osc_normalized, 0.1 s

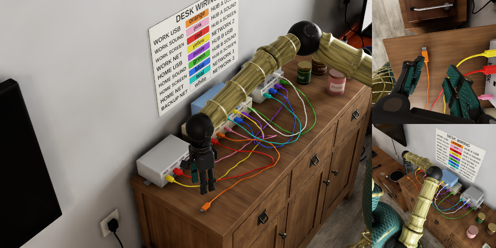R 593 405 92, -1 1 -100, 92 -40 -2, 50. Camera -136 1241 1211, 54 -57 -62, -76 -65 -6

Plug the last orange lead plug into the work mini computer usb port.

[-0.057, 0.015, -0.001, 0.005, 0.001, 0.172, 0.11]
